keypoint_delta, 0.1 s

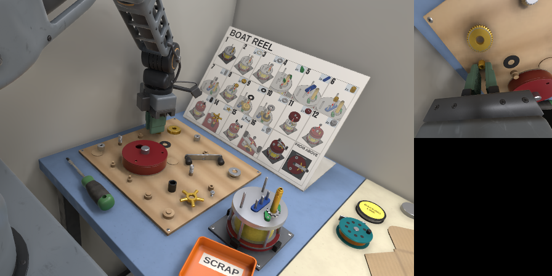R -69 430 724, 0 100 0, 56 0 -83, 12. Base. Camera 455, 8 52 85, 99 -15 0

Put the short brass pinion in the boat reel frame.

R500498500503499496498499504 B500500500
